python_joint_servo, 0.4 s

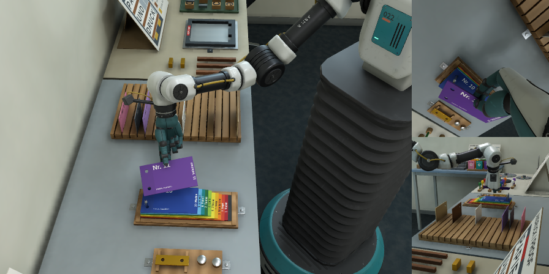R joints 40 12 63 33 -93 119, 616 -248 937, 45 76 -47, -26 -39 -88, 0, tips 15 42 124, 23 55 125, 7 55 125, -10 43 56, -22 41 51. Torso joints 438. Base. Camera 976 411 1853, -41 -54 -74, -79 61 0
arm.servo_j([0.701, 0.218, 1.103, 0.573, -1.623, 2.083])
arm.gripper.move(0.000)
arm.move_thumb(0.015, 0.042, 0.124)
arm.move_index(0.023, 0.055, 0.125)
arm.move_middle(0.007, 0.055, 0.125)
arm.move_ring(-0.010, 0.043, 0.056)
arm.move_little(-0.022, 0.041, 0.051)
torso.move(0.438)
base.move(0.000, 0.000, 0.000)

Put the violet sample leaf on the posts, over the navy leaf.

arm.servo_j([0.518, 0.248, 1.158, 0.897, -1.240, 2.182])
arm.move_thumb(0.017, 0.061, 0.116)
arm.move_index(0.022, 0.045, 0.121)
arm.move_middle(0.006, 0.045, 0.120)
arm.move_ring(-0.010, 0.042, 0.056)
arm.move_little(-0.021, 0.041, 0.051)
